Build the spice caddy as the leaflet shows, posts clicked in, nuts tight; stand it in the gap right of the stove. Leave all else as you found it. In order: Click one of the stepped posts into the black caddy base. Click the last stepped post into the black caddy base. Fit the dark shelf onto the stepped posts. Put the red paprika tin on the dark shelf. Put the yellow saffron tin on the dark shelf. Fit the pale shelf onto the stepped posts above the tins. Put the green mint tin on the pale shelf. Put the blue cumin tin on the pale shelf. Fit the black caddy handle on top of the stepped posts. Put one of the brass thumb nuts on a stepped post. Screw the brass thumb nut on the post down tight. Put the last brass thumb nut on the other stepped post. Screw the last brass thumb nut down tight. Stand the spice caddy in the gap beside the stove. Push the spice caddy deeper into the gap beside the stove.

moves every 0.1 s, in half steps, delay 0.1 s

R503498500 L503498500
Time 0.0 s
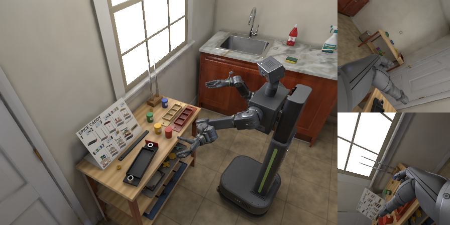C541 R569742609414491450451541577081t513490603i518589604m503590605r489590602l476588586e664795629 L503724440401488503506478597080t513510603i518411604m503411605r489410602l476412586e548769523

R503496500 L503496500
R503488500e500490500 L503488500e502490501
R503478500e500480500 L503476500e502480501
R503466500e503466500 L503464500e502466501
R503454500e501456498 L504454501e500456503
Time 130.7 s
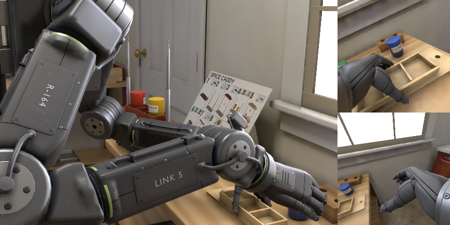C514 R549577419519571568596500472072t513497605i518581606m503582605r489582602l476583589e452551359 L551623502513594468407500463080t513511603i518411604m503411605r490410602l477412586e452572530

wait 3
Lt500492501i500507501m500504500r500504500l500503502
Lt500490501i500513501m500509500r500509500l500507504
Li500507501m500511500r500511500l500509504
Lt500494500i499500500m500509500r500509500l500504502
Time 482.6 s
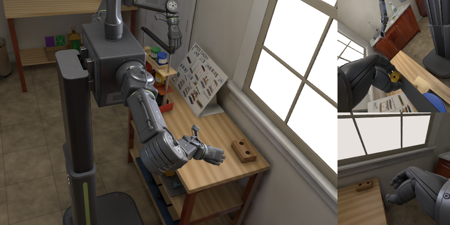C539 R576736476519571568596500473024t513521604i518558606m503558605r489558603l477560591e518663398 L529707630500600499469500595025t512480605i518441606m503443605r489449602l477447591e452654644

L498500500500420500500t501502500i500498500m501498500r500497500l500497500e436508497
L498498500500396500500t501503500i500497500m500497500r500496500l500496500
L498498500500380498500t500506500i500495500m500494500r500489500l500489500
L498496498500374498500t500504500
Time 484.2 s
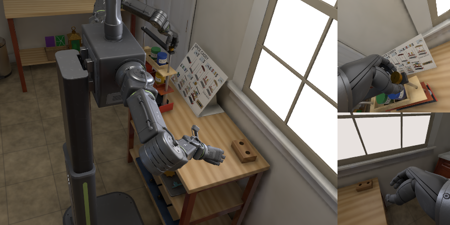C539 R576736476519571568596500473024t513521604i518558606m503558605r489558603l477560591e518663398 L529707630501600500430501428037t513486605i518436606m503436606r489436602l477434591e442654643

L498500500
Lt500497500i500504500m500503500r500503500l500504500
Lt500495500i500506500m500506500r500505500l500506500
Lt500495500i500507500r500505500l500506500
Lt500495500i500505500m500506500r500505500l500505500
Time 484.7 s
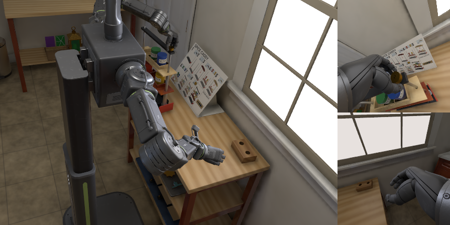C539 R576736476519571568596500473024t513521604i518558606m503558605r489558603l477560591e518663398 L529707630501600500430501428032t513483605i518439606m503439606r489438602l477437591e442654643

Lt500496500i500502500r500504500
Lt500498499i500504499m500501499r500505500l500504500
Lt501490498i500509498m500502499r500506500l500505500
Lt501484495i499512496m500504498
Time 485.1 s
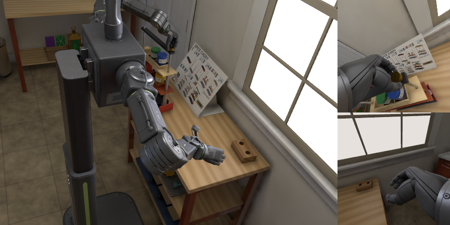C539 R576736476519571568596500473024t513521604i518558606m503558605r489558603l477560591e518663398 L529707630501600500430501428025t513480605i518442606m503443606r489444602l477443591e442654643

L498498500500502500500i499511497
L496498500500514500500t501483496i499512497m500505499r500503500l500503500
L496498500500528500500r500502500
L496500500500550500500
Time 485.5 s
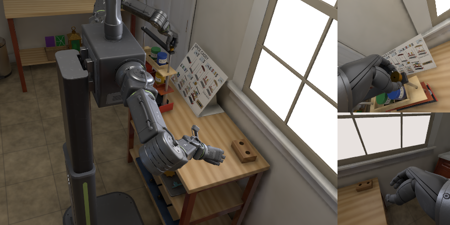C539 R576736476519571568596500473024t513521604i518558606m503558605r489558603l477560591e518663398 L529707630500600500429501430023t513479604i518443606m503444605r489449602l477447591e442654643

L498500500500572500500t501486496i500511497
L498500500500594500500t500490498i500510498m501503499
L496500500498612500500t500492498i500509498m501502499
L496500500498622498500t500493498i499508498
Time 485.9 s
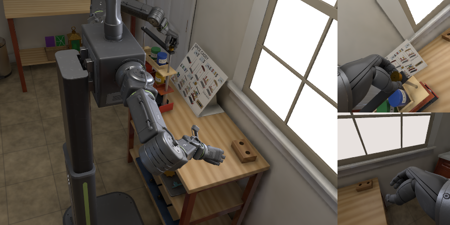C539 R576736476519571568596500473024t513521604i518558606m503558605r489558603l477560591e518663398 L529707630500600500409500460022t513478604i518442606m503444605r489450602l477449591e435657642

L498500500498626498500t499494498i499508498
L500500502498626496500
L500500502498626496500t500490498i499510498m500503499e552476509
L498498500498628498500t501484496i499513497m500505499
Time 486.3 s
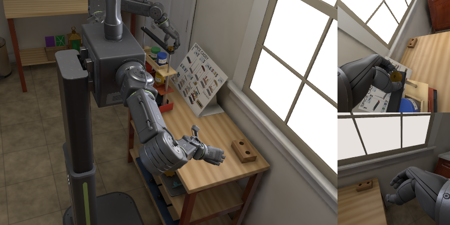C539 R576736476519571568596500473024t513521604i518558606m503558605r489558603l477560591e518663398 L529707630499600500404499528023t513479604i518442606m503444605r489450602l477449591e433659642

L498498500498626498500t501480494i499515495m500506498
L498498498498616498500t501482494
L498498498498600498500t500485496i500513496
L498498498498568500500t500487497i500512497m501505499
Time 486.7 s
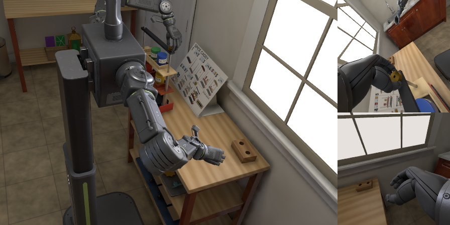C539 R576736476519571568596500473024t513521604i518558606m503558605r489558603l477560591e518663398 L529707630500600500445500584022t513478604i517442606m503444605r489450602l477449591e445654644

Li500513497
Lt500492498i499509498m501503499
L496498500500504500500t499493498i499508498m500502499
Lt499495499i499506499m500501500
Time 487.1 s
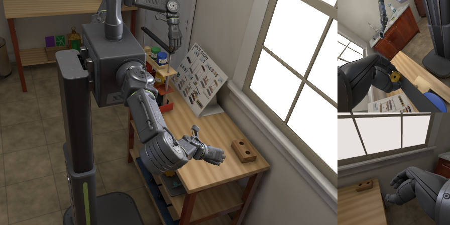C539 R576736476519571568596500473024t513521604i518558606m503558605r489558603l477560591e517663398 L529707630500600499472501596023t513479604i518443606m503444605r489450602l477449591e453654644

Lt500496499
Lt500494498i499507498m500502499
L496500500500496500500t500497499i500504499m500501499e500494500
L496500500500488500500t500499500i501500500m500500499
L496498500500470500500t500501500i500499500m500499500r500499500l500499500
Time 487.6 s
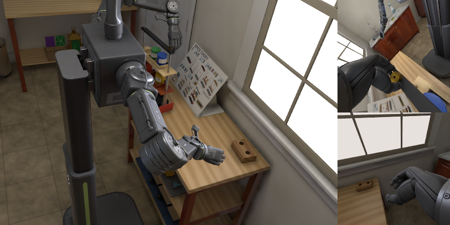C539 R576736476519571568596500473024t513521604i518558606m503558605r489558603l477560591e518663398 L529707630500600499472501596024t512480604i518442606m503444605r489450602l477449591e453653644

L496498500500446500500t500502500i500498500m500498500r500498500l500498500
L496500500500418500500t500502500i499498500m500498500r500497500l500497500
L496500500500396500500t500503500i500498500m500497500r500496500l500496500
L496498498500380498500t500505500i500494499m500494500r500489500l500490500
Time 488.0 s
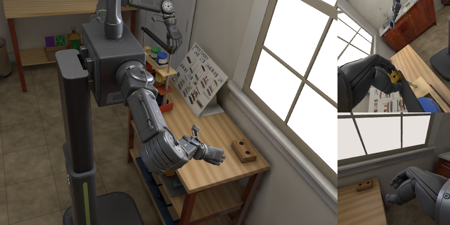C539 R576736476519571568596500473024t513521604i518558606m503558605r489558603l477560591e518663398 L529707630499600500435499576030t512482604i518439606m503440605r489447602l477446591e443655643

L498498498500374498500t501504500i500496499r500489500l500488500
L500496496500370496500r500491500
L500496496500370496500
L502494496500370496500i500501500
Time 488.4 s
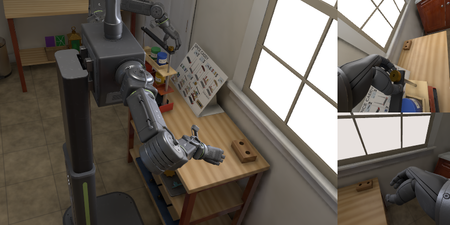C539 R576736476519571568596500473024t513521604i518558606m503558605r489558603l477560591e518663398 L528707630498600500403498523038t513486604i518435605m503436605r489436602l477435591e434658642

L502494498500370496500e520486502
L502496500500374496500t500499500
L500496502502386496500
L500496502502412496500
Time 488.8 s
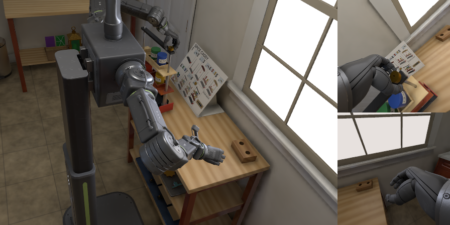C539 R576736476519571568596500473024t513521604i518558606m503558605r489558603l477560591e518663398 L528707629499600499412499453037t513486604i518436605m503435605r489435602l477434591e435657642

L498496502502448498500
L498498500502476500500
hold
hold
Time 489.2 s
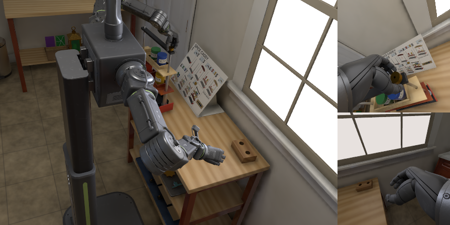C539 R576736476519571568596500473024t513521604i518558606m503558605r489558603l477560591e518663398 L529707630501600500430501429037t513485604i518436605m503435605r489435602l477434591e442654643

hold
Lt500498500i500503500m501503500r500503500l500504500
Lt500496500i500505500m501505500r500505500l500506500
Lt500496500m500505500r500505500
Lt500496500i500505500m500505500r500505500l500505500
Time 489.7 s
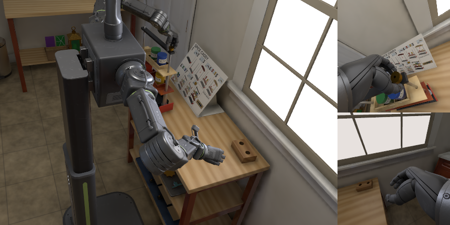C539 R576736476519571568596500473024t513521604i518558606m503558605r489558603l477560591e518663398 L529707630500600500430501428031t513483604i518440605m504439605r489439602l477438591e442654643

Lt500497500i500504500m500505500r500504500
Lt500497500i499500500r500503500
Lt499500500i500501500m500500499r500503500l500503500
Lt500491498i500506499m500502499r500504500l500504500
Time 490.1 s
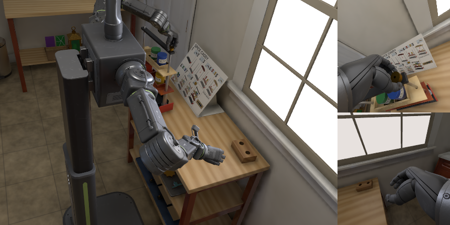C539 R576736476519571568596500473024t513521604i518558606m503558605r489558603l477560591e518663398 L529707630500600500430501428026t513481604i518441606m504443605r489444602l477442591e442654643

Lt501484496i500510498m500504499
Lm500504499
L498500500500502500500t501485496i499511497m500505499r500502500l500502500
L498500500500514500500t501485496m500506498r500502500
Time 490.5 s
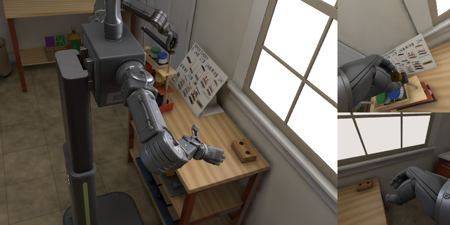C539 R576736476519571568596500473024t513521604i518558606m503558605r489558603l477560591e518663398 L529707630500600500430501428023t513479604i518442606m503443605r489447602l477446591e442654643

L498500500500528500500r500502500
L496500500500550500500
L496500500500572500500
L496500500498594500500t501483495i500512497
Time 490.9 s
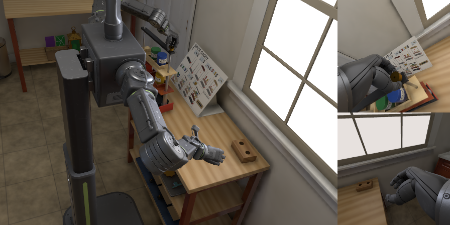C539 R576736476519571568596500473024t513521604i518558606m503558605r489558603l477560591e518663398 L529707630500600500418500442022t513479604i518443605m503444605r489449602l477447591e439655643

L496500500498612500500t501481494i500513496
L496500500498622498500t501479493i499514496m501506498
L498500500500626496500t501478493i499515496m501507498
Re500500498 L498500502500626496500t501479493e526484504
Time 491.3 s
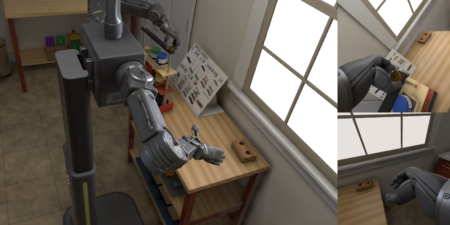C539 R576736476519571568596500473024t513521604i518558606m503558605r489558603l477560591e518663398 L528707629498600500400498502022t513478604i518442605m503444605r489449602l477447591e432659642

L500500502498626496500
L500500500498626498500t501483495i499513497
L498500500498626498500t500486496i499511497m500506498
L498498498498618500500t500488497i499510497e594478507
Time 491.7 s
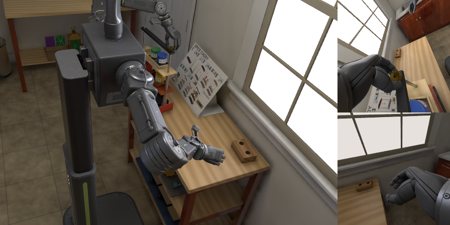C539 R576736476519571568596500473024t513521604i518558606m503558605r489558603l477560591e518663398 L529707630500600501426499567022t513477604i518442606m503443605r489449602l477447591e438656643

L498498498498602500500t500490498i499509498m501504499
L498500498498568500500t500491498
hold
Lt500491498
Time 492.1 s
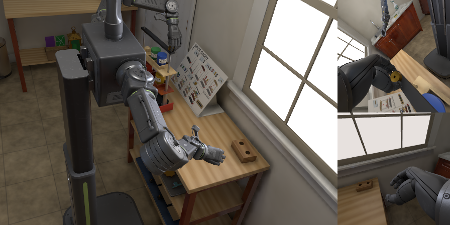C539 R576736476519571568596500473024t513521604i518558606m503558605r489558603l477560591e518663398 L529707630500600500469500595023t513479604i518442606m504444605r489449602l477447591e451653644

L496500500500504500500t500490498m500504499
Lt500493498i500506498m500503499
Lt500492498i500507498
Lt500491498
L496498500500496500500t500495499i499504499m500502499
